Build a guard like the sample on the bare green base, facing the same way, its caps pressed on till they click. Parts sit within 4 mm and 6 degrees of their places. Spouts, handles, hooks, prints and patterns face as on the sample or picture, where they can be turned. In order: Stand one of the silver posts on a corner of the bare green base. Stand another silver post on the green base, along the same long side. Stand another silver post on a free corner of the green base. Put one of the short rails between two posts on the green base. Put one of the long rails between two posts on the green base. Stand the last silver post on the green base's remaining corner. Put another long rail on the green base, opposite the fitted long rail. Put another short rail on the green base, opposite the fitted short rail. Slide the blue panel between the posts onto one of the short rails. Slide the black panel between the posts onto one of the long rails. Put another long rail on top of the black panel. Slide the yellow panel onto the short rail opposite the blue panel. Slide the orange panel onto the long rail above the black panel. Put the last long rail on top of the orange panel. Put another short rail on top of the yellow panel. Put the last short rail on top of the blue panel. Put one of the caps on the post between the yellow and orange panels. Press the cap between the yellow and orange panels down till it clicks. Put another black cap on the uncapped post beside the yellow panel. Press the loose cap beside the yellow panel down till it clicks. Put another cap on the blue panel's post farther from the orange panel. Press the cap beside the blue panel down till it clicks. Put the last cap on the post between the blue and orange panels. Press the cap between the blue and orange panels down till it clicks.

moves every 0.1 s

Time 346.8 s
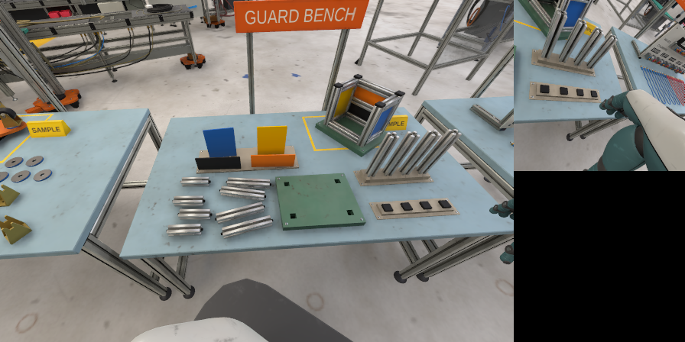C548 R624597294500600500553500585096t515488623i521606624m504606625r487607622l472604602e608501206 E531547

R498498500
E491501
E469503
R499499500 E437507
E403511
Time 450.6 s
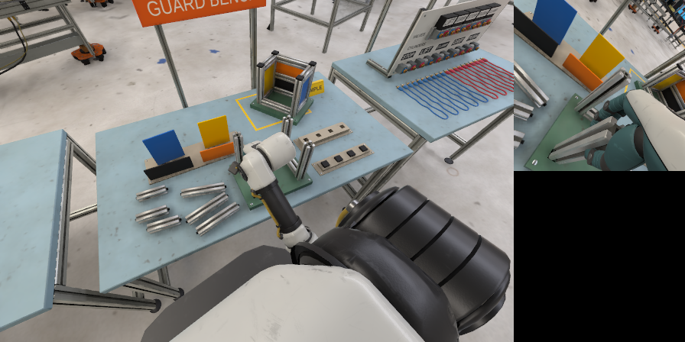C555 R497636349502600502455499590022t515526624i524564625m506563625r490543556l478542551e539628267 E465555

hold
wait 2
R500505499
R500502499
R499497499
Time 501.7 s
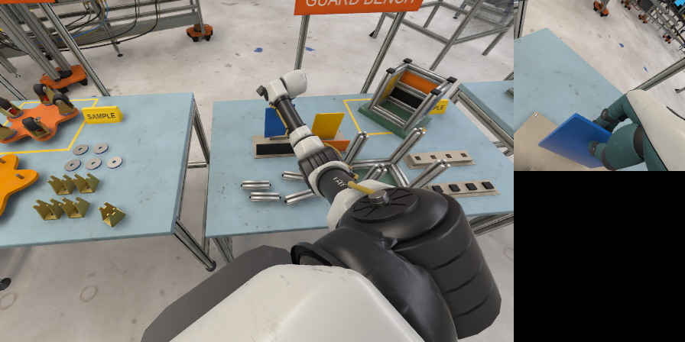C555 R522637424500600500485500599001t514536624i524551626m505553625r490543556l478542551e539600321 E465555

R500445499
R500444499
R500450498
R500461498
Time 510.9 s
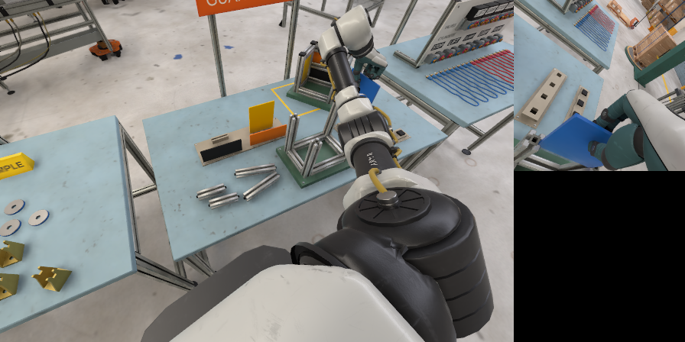C555 R591600413507600498594494533001t514536624i524551626m505553625r490544556l479539553e560581329 E465555

hold
hold
hold
R500502498
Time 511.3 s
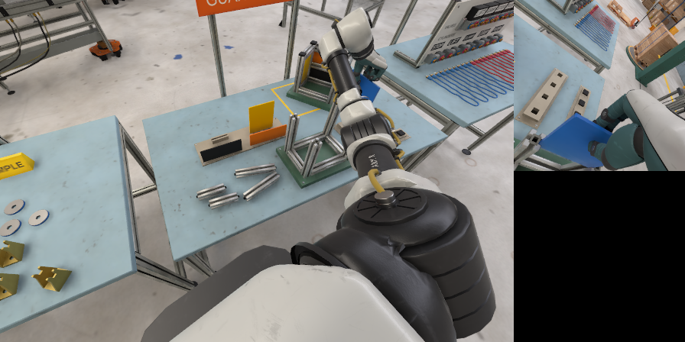C555 R591601413507600499594494533001t514536624i524551626m505553625r490544556l479539553e561581328 E465555

R500509498
R500518497
R499524498
R499528498
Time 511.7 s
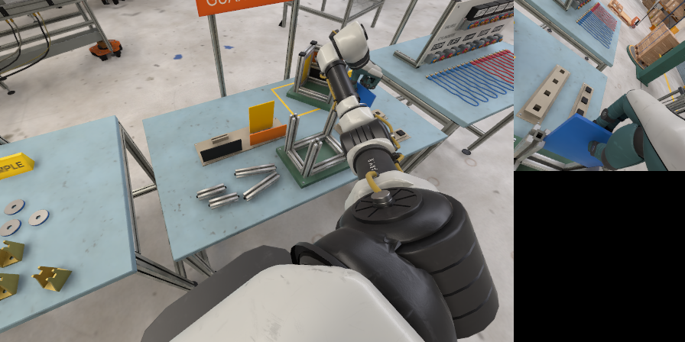C555 R591609413507600499594494533001t514536624i524551626m505553625r490544556l479539553e561584327 E465555

R499528498
R500528498
R500528498
R500528498
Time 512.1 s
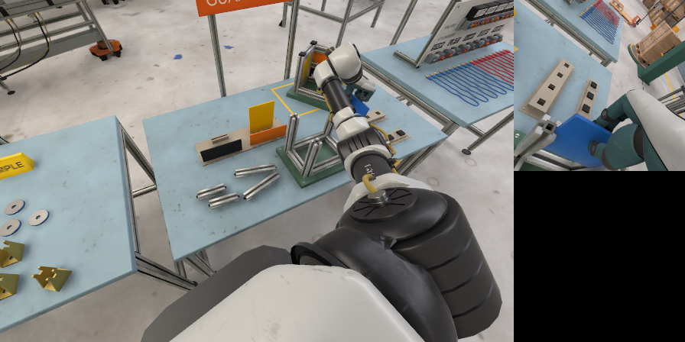C555 R591622413507600499594494533001t514536624i524551626m505553625r490544556l479539553e561588324 E465555

R499528497
R499528498
R499527498
R499524498
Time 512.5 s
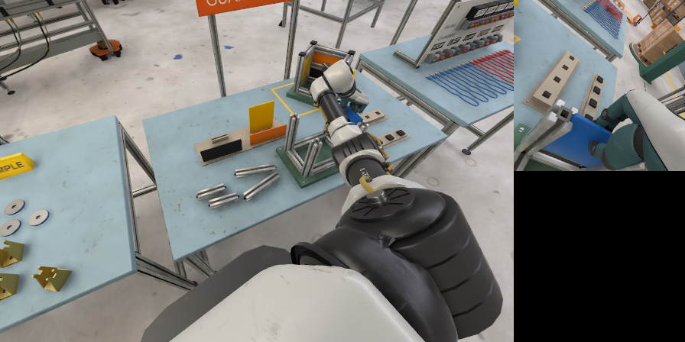C555 R591633413506600499594494533001t514536624i524551626m505553625r490544556l479539553e558591323 E465555

R500519498
R500514498
R499510498
R499507498
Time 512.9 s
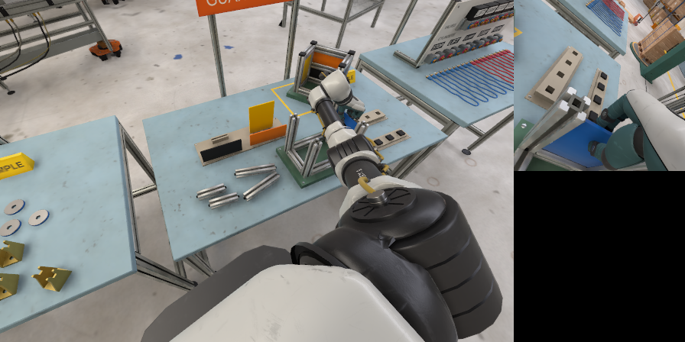C555 R591641413506600499594494533001t514536624i524551626m505553625r490544556l479539553e556592323 E465555

R499504498
R500502497
hold
hold
Rt501510497i499495498m500496498
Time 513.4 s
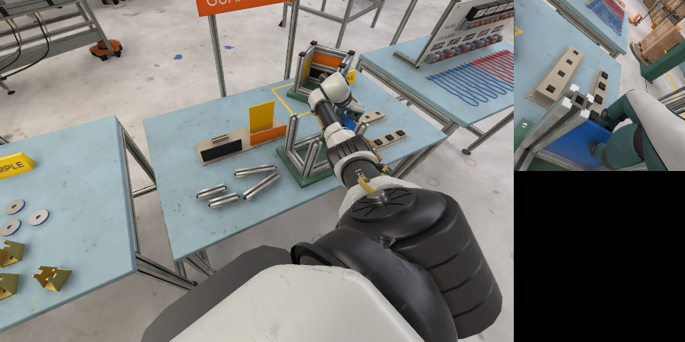C555 R591642413507600499594494533002t514536624i524551626m506554625r490544556l479539553e555593324 E465555

Rt499500500i500499500m500499500
Rt500498500i500502500m500502500
Rt500496500i500504500m500504500
Rt501490500i500514499m500512500r500499502l500500502
Ri500518500r500498506
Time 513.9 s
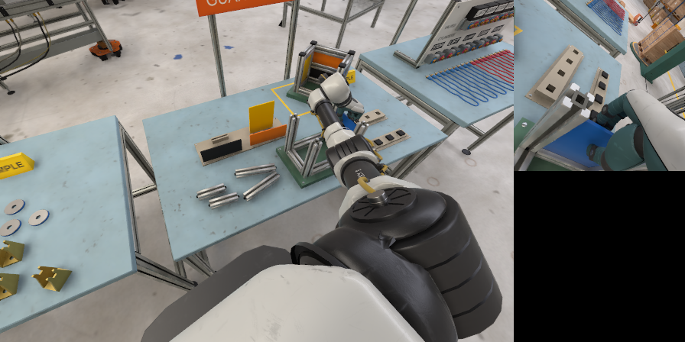C555 R591643413507600499594494533012t514531624i524556626m506559625r490543556l479539554e555593323 E465555

R499497498t501497500i499510499r500499504l500500504
Ri499503500r500497504
Ri500498500m501500500r500498504l500501503
Rr500499505l500500502
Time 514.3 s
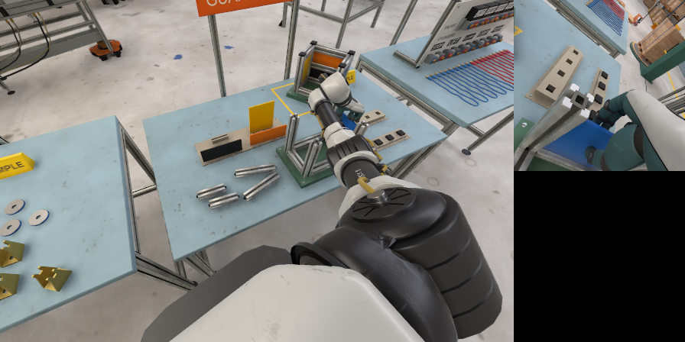C555 R591642413507600499594494533023t515527624i524566625m506566625r490540563l478539558e555593324 E465555

hold
Rr500500503
Rr500500503
hold
Rr500501503
hold
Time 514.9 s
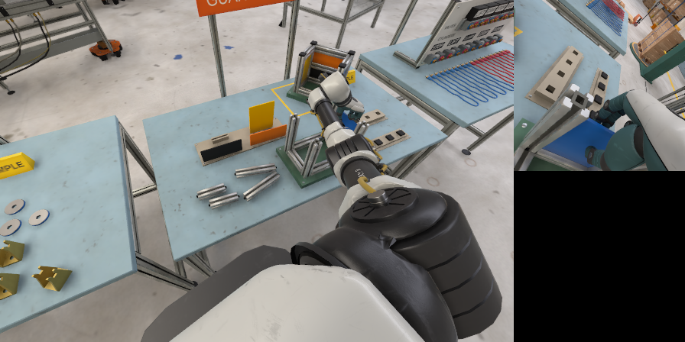C555 R591642413507600499594494533023t515528624i524566625m507566625r490540566l478539559e555592324 E465555

R500499498
R500495498
R500489498r499500501
R500479498
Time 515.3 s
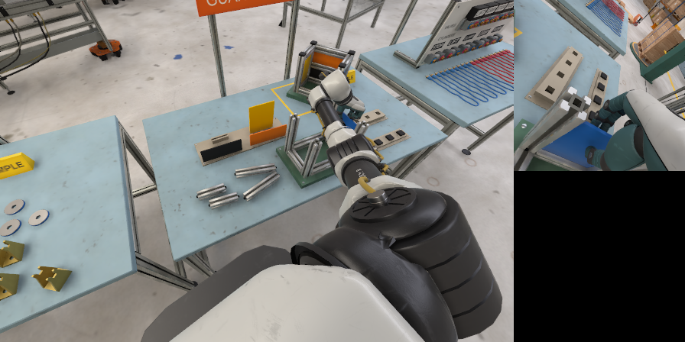C555 R591640413507600499594494533023t515528624i524566625m507566625r490540568l478539559e555592323 E465555

R500472497r500500499
R499467498r500500498
R498467498
R493465500500498500500
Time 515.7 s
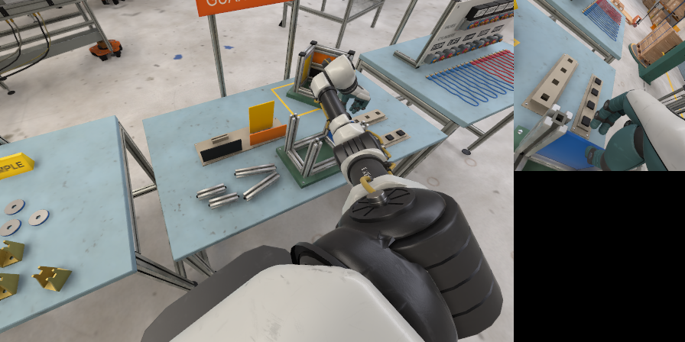C555 R590627413507600499594494533023t515528624i524566625m507566625r490540566l478539559e559590324 E465555

R486467502500495500500
R474477505500491501500
R463489509500488501500
R453503511499484501500
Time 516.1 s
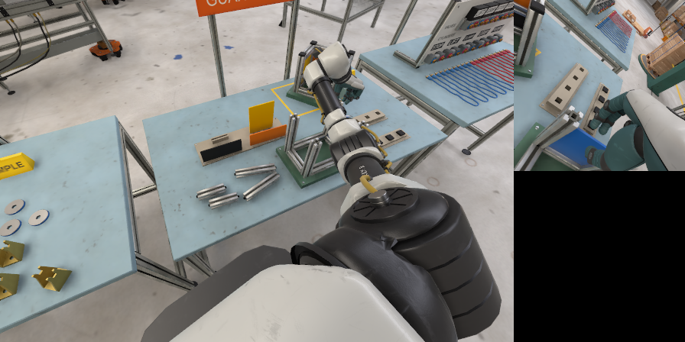C555 R581620416506600500590495543023t515528624i524566625m507566625r490540566l478539559e557590325 E465555

R448511513499482500500
R446515512500481500500
R445516509500481501500
R445515505500481501500
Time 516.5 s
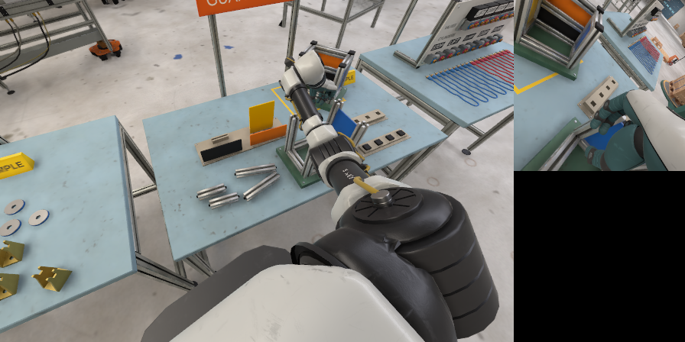C555 R557627421505600500574496568023t515528624i524566625m507566625r490540566l478539559e546594325 E465555

R445516501500481501500
R446516497500481501500
R445516493500481501500
R445516489499480501500
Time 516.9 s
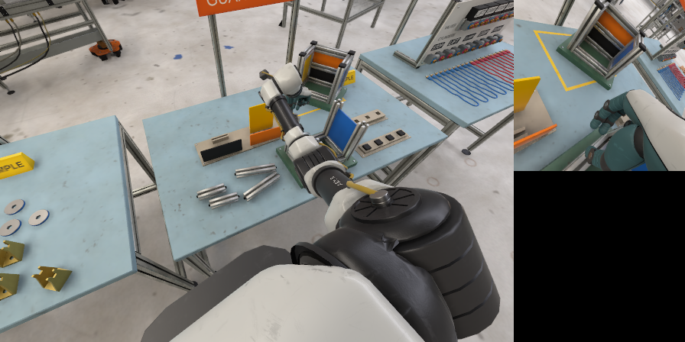C555 R535634421504600501553497585023t515528624i524566625m507566625r490540566l478539559e536600321 E465555

R446517486499480501500
R448516485500481501500
R447516485500481501500
R446516485500481501500
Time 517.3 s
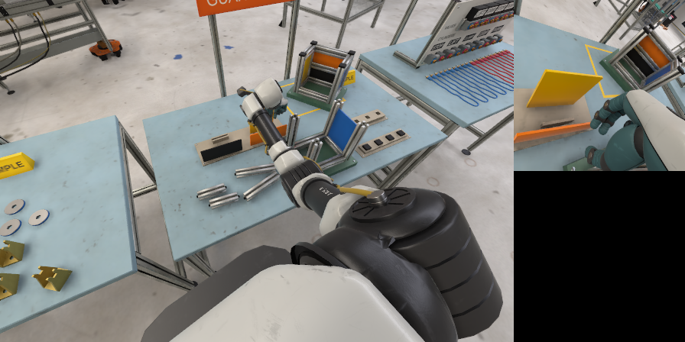C555 R516641416503600501531498595023t515528624i524566625m507566625r490540566l478539559e528606315 E465555

R447515485499481501500
R447516485499480501500
R447516485500480501500
R447516485500481501500
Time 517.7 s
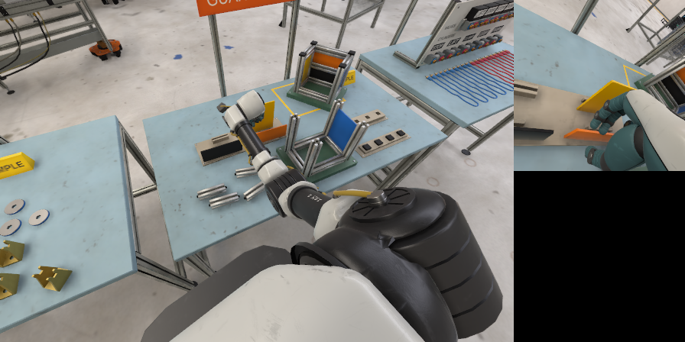C555 R491649410502600501500499600023t515528624i524566625m507566625r490540566l478539559e519609310 E465555

R446516485499481501500
R446515485499481501500
R448515485500481501500
R454514487500483501500
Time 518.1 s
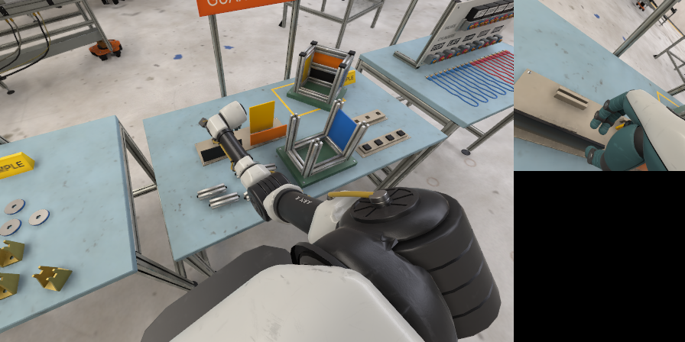C555 R470656405501600500474500596023t515528624i524566625m507566625r490540566l478539559e509608307 E465555

R461511489500486501500
R473507492500491501500
R483503494500494501500
R493500496
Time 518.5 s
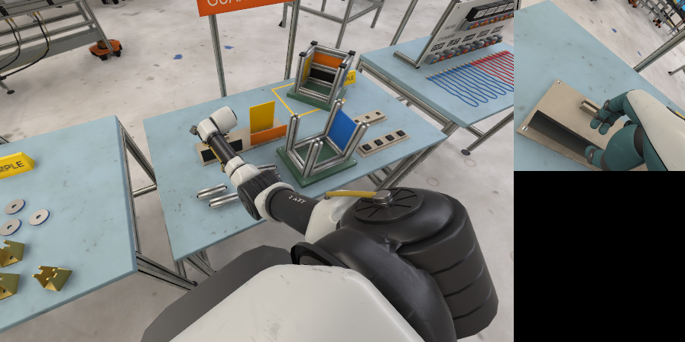C555 R460659402500600500462500592023t515528624i524566625m507566625r490540566l478539559e503605307 E465555

hold
R500498499500500500500
R500498499
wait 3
R501499499
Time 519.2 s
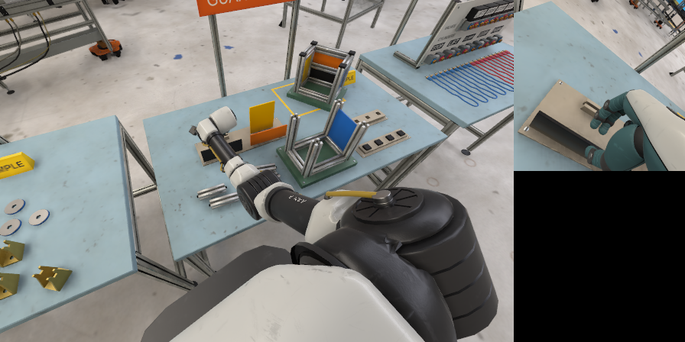C555 R460659402500600500462500592023t515528624i524566625m507566625r490540566l478539559e502605307 E465555

R501499500
hold
hold
hold
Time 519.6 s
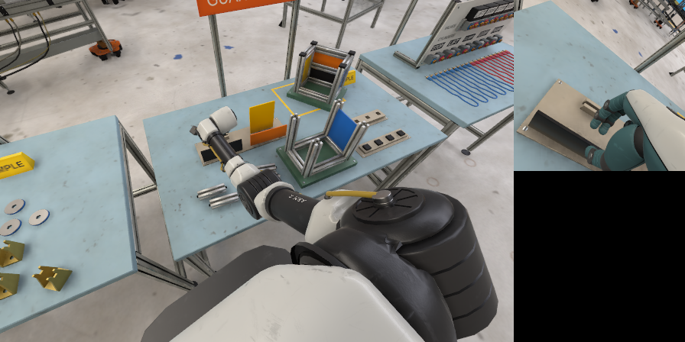C555 R460660402500600500462500592023t515528624i524566625m507566625r490540566l478539559e502605308 E465555

R500501498
R500505498
R500512499
R500517499
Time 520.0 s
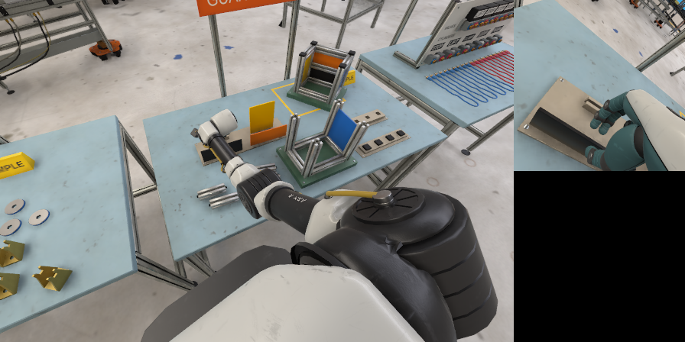C555 R460664402500600500462500592023t515528624i524566625m507566625r490540566l478539559e502605308 E465555

R500519499
R500517499
R500512499
R500508498
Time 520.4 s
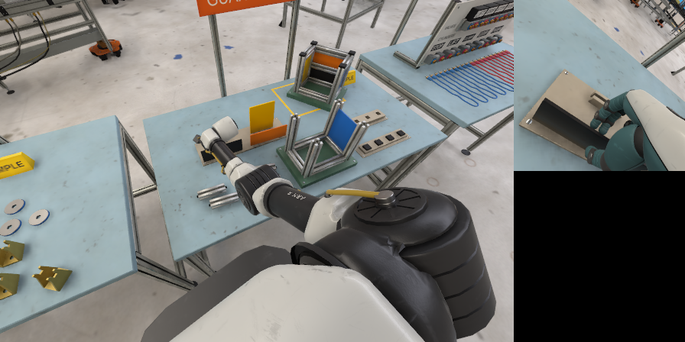C555 R460671402500600500462500592023t515528624i524566625m507566625r490540566l478539559e501603309 E465555

R500503498
hold
hold
Rt500505500i500495500m500495500
hold
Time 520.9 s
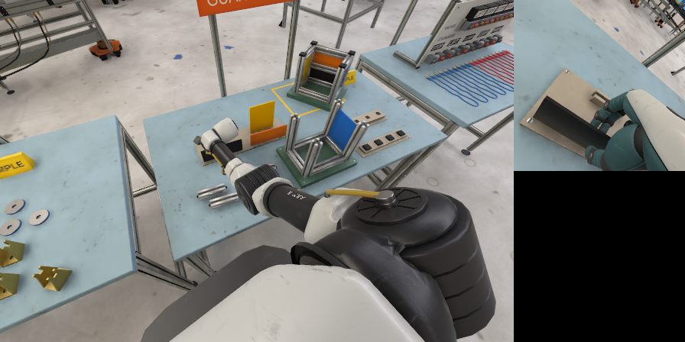C555 R460671402500600500462500592021t515529624i524565625m507565625r490540566l478539559e501603309 E465555

Ri500495500m500495500
Rt500504500i500494500m500495500
Rt500504500i500495500m500495500
Rt500504500i500494500m500495500
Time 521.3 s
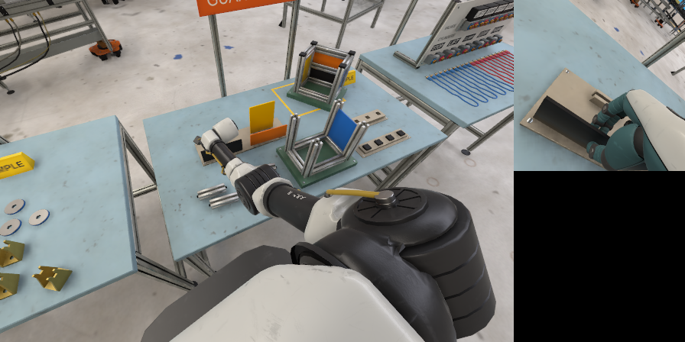C555 R460671402500600500462500592008t515534624i524557626m507558625r490540566l478539559e501603309 E465555

Rt500504500i500494500m500495500
Rt500504500i499494500m500495500
Rt500503499i499498499m500499499
Rt501511496i498495497m499497497r500500498l501501499
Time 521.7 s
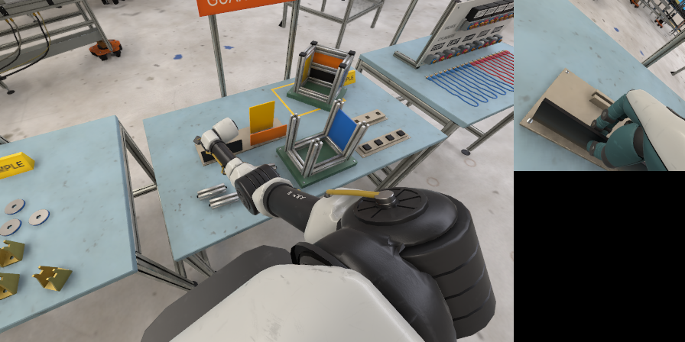C555 R460671402500600500462500592003t515535625i524553627m507554626r490540566l478539559e501603310 E465555

Rt502518493i498493496m499494496r500500497l501501497
Rt502519492i498492495m499493496
Rt502518493i498490496m499491496r500500497l501500497
Rt502517494r500500497
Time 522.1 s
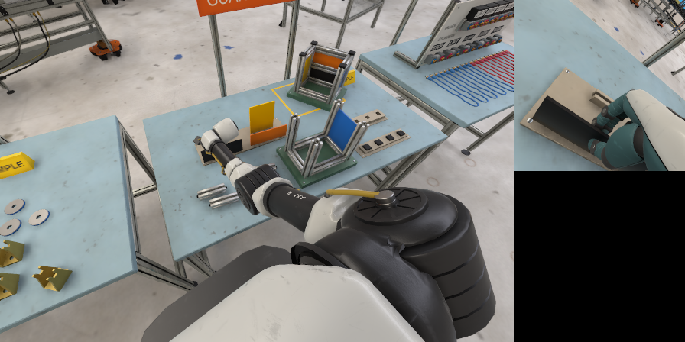C555 R460672402500600500462500592001t515538624i524554626m506554625r490540563l479540556e501603309 E465555

Rl500500498
Rr500500497l500500498
hold
Rr500501497l500501498
hold
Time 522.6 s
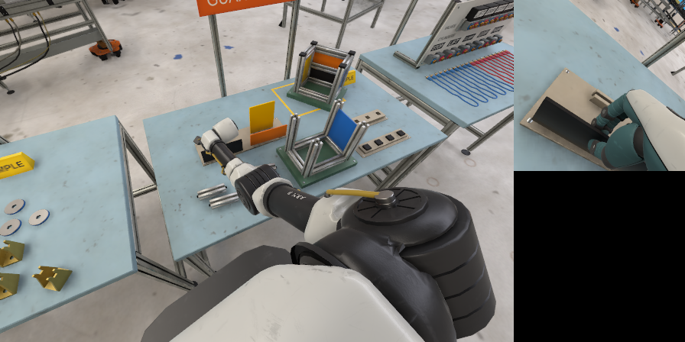C555 R460672402500600500462500592001t515537624i524553626m506554625r490541558l478540552e501603309 E465555

hold
R499497499r500501498l500501499
R499493499
R500487499
R500479498m500492496r500501499
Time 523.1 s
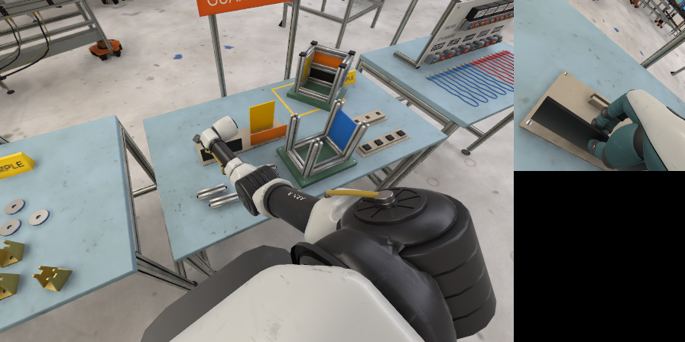C555 R460669402500600500462500592001t515537624i524553626m506554625r490542556l478541551e501603309 E465555

R500473498
R500475498500499500500
R500482499
R500490499
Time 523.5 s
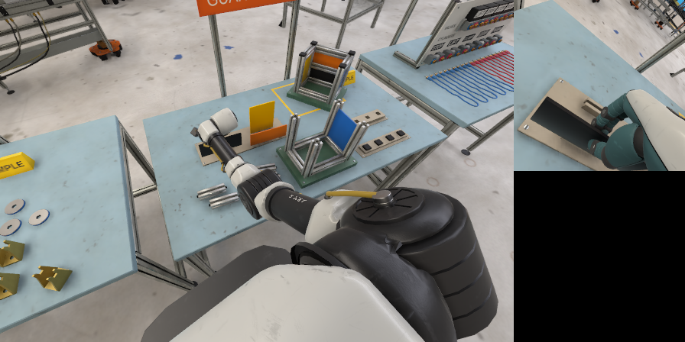C555 R460661402500600500461500592001t515537624i524553626m507554625r490543556l478541551e503605308 E465555

hold
hold
hold
Rl501499501
hold
hold
Rl501499502
hold
Rl501499501
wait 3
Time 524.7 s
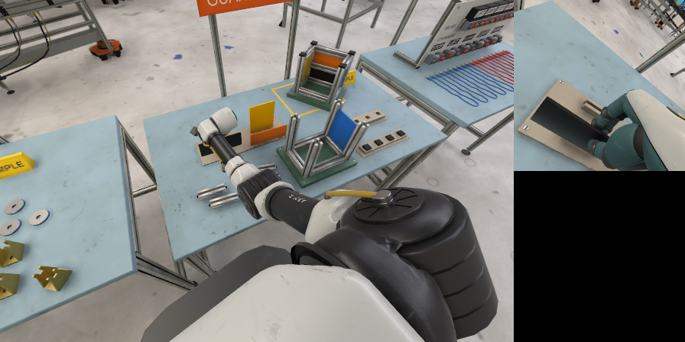C555 R460660402500600500461500592001t515537624i524553626m507554625r490543556l479539553e503605308 E465555

B498498500
B493491500
B486482501
B480475501
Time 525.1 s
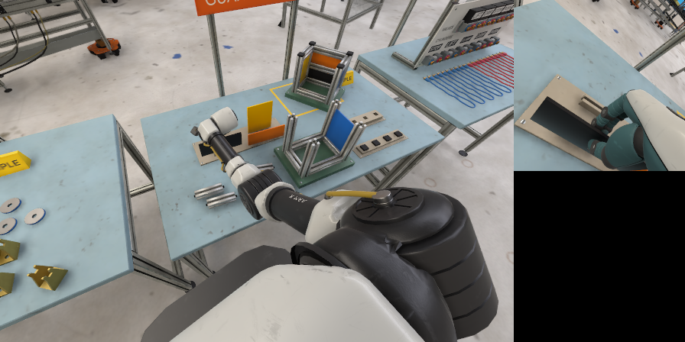C555 R461661402501600500461500592001t515537624i524553626m507554625r490543556l479539553e504605308 E465555

B478473501
B482477501
B489486500
hold
